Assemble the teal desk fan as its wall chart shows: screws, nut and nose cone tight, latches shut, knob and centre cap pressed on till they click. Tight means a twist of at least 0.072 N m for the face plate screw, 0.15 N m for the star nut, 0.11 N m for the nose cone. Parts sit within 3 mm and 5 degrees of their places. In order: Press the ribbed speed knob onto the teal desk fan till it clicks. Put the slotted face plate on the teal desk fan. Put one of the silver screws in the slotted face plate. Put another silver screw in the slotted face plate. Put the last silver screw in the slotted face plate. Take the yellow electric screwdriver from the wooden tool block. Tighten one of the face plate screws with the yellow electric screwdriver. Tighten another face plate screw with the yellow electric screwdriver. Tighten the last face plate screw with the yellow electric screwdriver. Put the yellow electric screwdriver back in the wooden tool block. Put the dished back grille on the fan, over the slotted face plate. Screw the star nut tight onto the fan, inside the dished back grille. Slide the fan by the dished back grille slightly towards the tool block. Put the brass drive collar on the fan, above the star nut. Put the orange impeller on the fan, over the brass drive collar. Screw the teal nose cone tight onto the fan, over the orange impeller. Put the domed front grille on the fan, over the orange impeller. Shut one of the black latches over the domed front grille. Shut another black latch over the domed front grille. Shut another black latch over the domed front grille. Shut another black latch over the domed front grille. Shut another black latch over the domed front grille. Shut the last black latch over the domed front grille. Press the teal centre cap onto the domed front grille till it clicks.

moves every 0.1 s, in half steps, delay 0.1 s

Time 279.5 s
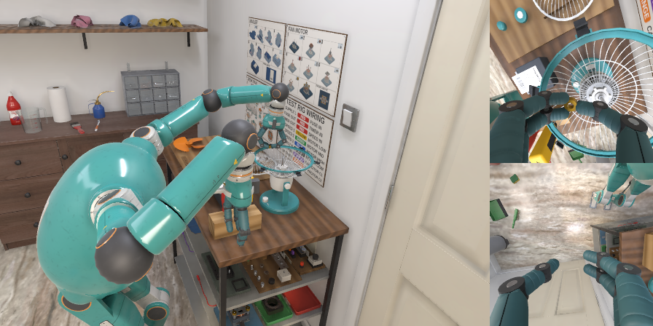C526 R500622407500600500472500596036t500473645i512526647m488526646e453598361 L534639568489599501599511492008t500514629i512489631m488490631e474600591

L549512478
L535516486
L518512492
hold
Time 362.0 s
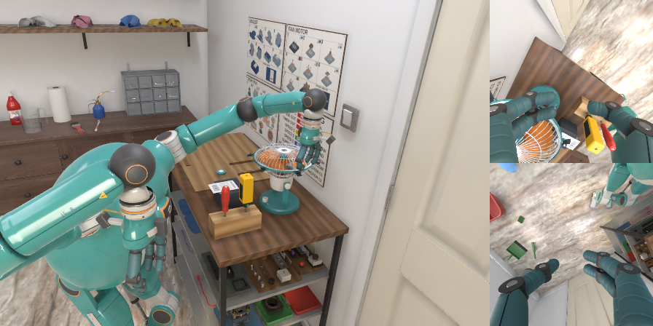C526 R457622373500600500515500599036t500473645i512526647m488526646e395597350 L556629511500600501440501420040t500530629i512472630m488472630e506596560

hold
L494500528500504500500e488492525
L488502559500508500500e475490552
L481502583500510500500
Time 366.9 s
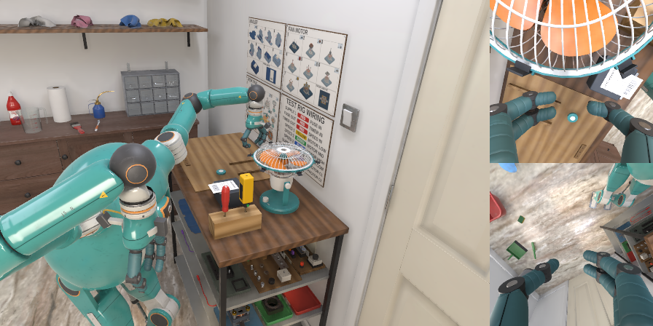C526 R457621373500600500515500599036t500473645i512526647m488526646e395597350 L511648589500600500431501427040t500529629i512472631m488472630e443609615

L460526437498468500500
L470528436498468500500
L480524439498466500500e510500499
L490518443500466500500e524500498
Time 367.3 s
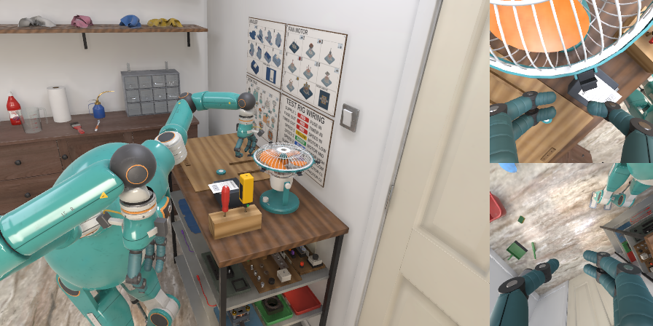C526 R457622373500600500515500599036t500473645i512526647m488526646e395597350 L503653576501600500451501413040t500529629i512472631m488472630e442608615

L497510448500468500500
L503506458498468500500
L508500471498466500500
L513492483500466500500
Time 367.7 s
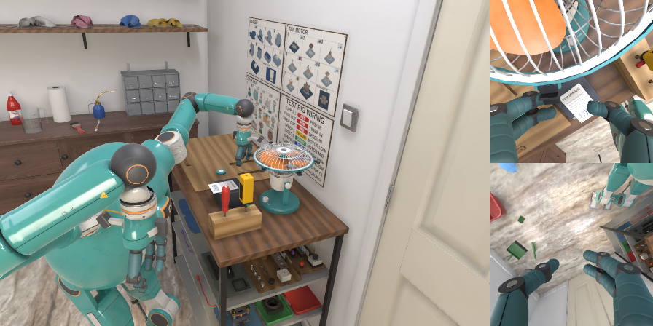C526 R457622373500600500515500599036t500473645i512526647m488526646e394597351 L503655566501600500474500403040t500529629i512472631m488472630e447607614

L513484491500470500500
L508478495500482500500
L500474498
L500474500
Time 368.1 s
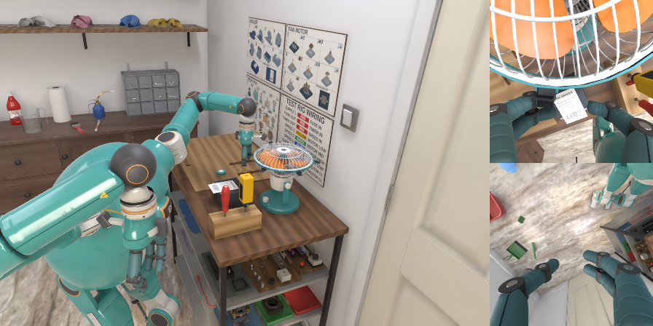C526 R457622373500600500515500599036t500473645i512526647m488526646e394597351 L505651564500600500491500400040t500529629i512472631m488472630e450606613

L502476500500500500500
L506480500
L510486497
hold
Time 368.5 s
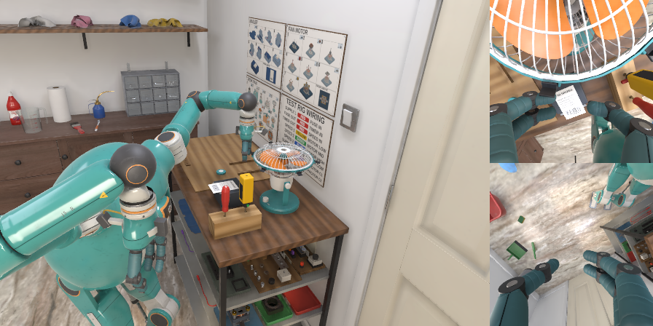C526 R457622373500600500515500599036t500473645i512526647m488526646e394597350 L506647564500600500492500400040t500529629i512472631m488472630e452606613

L502498500
hold
hold
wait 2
L497498486500484500500
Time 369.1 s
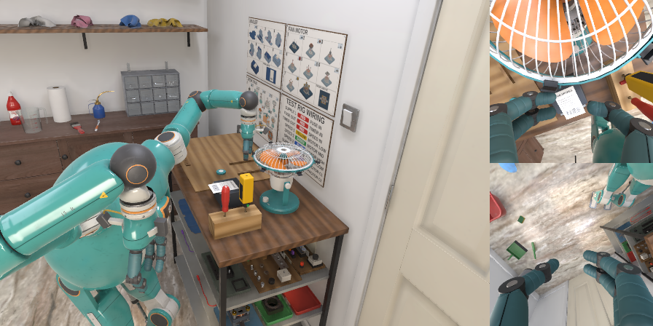C526 R457622373500600500515500599036t500473645i512526647m488526646e394597350 L506646564500600500491501400040t500529629i512472631m488472630e452605613

L492498468500468500500
L493500452500462500500
L498506442498462500500
L510512433498462500500
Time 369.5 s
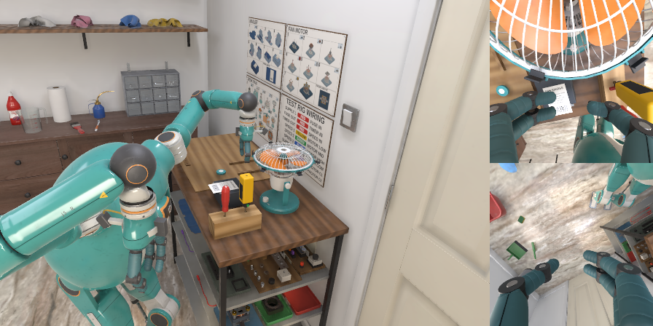C526 R457622373500600500515500599036t500473645i512526647m488526646e394597350 L505646555500600500517500401040t500529629i512472631m488472630e458604611

L521518428500460500500
L531522428500460500500
L538526433500462500500
L540526443500462500500
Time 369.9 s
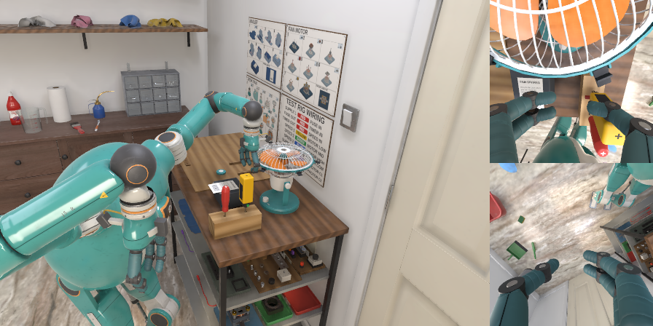C526 R457622373500600500515500599036t500473645i512526647m488526646e394597351 L511651540500600500544501410040t500529629i512472631m488472630e474603604

L543526453500460498500
L544518463498462498500
L544512471498462500500
L539504483500462500500e526496476
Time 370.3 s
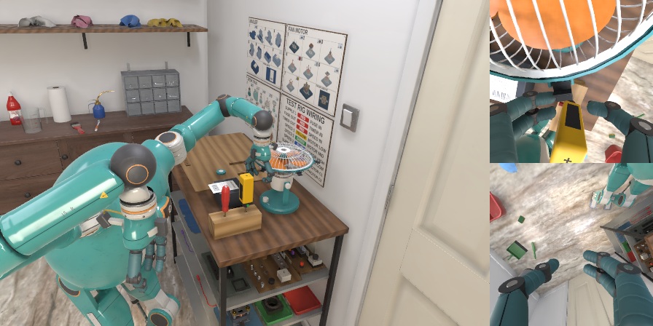C526 R457622373500600500515500599036t500473645i512526647m488526646e394597351 L520655531499600500568500427040t500529629i512472631m488472630e485605597

L532500494500462498500
L522490503500462498500
L513484509500464500500
L506478506500476500500
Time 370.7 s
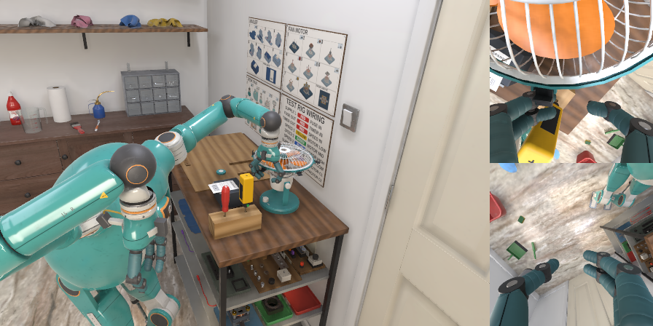C526 R457622373500600500515500599036t500473645i512526647m488526646e395597350 L526653531500600500586500449040t500529629i512472631m488472630e487604595

L502476502
L500474500
L502474502
L504480506
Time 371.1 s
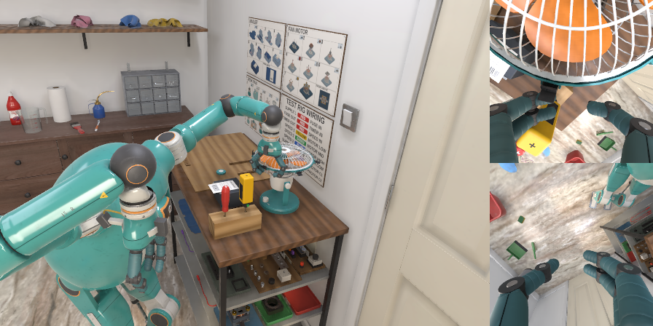C526 R457622373500600500515500599036t500473645i512526647m488526646e395597350 L526648532500600500588500452040t500529629i512472631m488472630e487603594

L504486506
Li500499500
L502498502
hold
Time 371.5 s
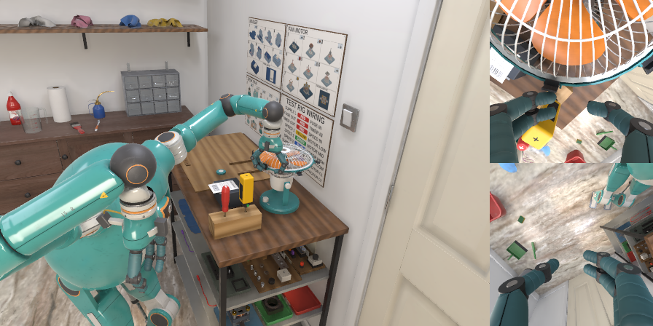C526 R457622373500600500515500599036t500473645i512526647m488526646e395597350 L527646533500600500588500452040t500529629i512472631m488472630e487603594

Li500501500
L500500498500498500500i500501500
L507498491500490500500
L519498483500480500500
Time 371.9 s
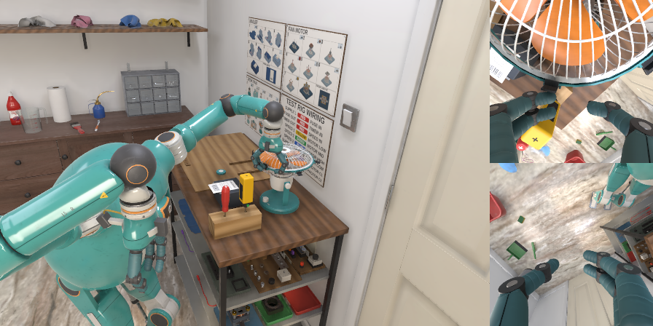C526 R457622373500600500515500599036t500473645i512526647m488526646e395597350 L527646532500600500589500455040t500529629i512472631m488472630e488603593

L534502474500474500500
L546506469500472500500
L560512472500472498500
L571518479502474498500
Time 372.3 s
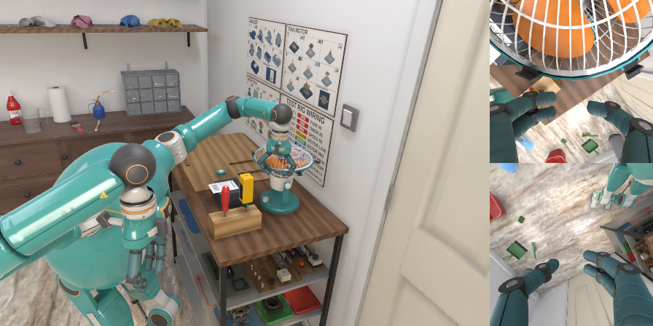C526 R457622373500600500515500599036t500473645i512526647m488526646e395597350 L537647526500600499596500473040t500529629i512472631m488472630e495603586

L573524489502474500500e533502458
L574526495500474500500
L568526503500474498500
L561526512500474498500
